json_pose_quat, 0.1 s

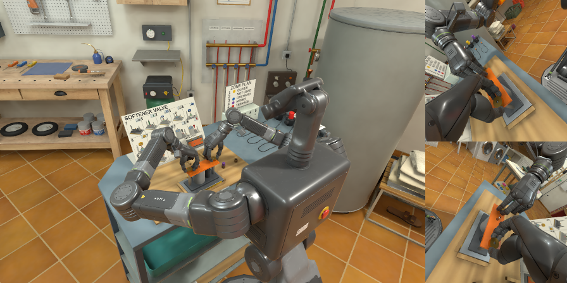R 459 -73 137, 0 -1 -100, 12 99 -1, 19, tips 15 30 124, 23 63 125, 6 64 125, -10 40 65, -21 39 59. L 457 64 137, 0 0 -100, 13 99 0, 21, tips 15 -28 125, 24 -64 126, 6 -64 126, -10 -41 66, -22 -39 60. Base. Camera -308 538 908, 65 -51 -57, -60 -80 3
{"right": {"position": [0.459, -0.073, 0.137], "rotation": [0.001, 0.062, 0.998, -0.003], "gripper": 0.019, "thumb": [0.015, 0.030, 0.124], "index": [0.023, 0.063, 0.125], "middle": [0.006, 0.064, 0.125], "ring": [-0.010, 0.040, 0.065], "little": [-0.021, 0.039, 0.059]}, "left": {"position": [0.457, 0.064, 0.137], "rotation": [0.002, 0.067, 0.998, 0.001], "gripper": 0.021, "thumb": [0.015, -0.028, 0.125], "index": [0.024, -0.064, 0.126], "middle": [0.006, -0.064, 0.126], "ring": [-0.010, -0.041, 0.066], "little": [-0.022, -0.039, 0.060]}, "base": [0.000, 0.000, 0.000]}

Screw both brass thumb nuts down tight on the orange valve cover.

{"right": {"rotation": [0.000, 0.260, 0.966, -0.003], "gripper": 0.003, "thumb": [0.019, 0.064, 0.108], "index": [0.021, 0.048, 0.119], "middle": [0.006, 0.049, 0.118], "ring": [-0.010, 0.040, 0.062], "little": [-0.020, 0.039, 0.056]}, "left": {"position": [0.457, 0.063, 0.137], "rotation": [0.002, 0.277, 0.961, 0.000], "gripper": 0.003, "thumb": [0.018, -0.057, 0.114], "index": [0.022, -0.053, 0.122], "middle": [0.006, -0.052, 0.120], "ring": [-0.010, -0.041, 0.063], "little": [-0.021, -0.039, 0.057]}}
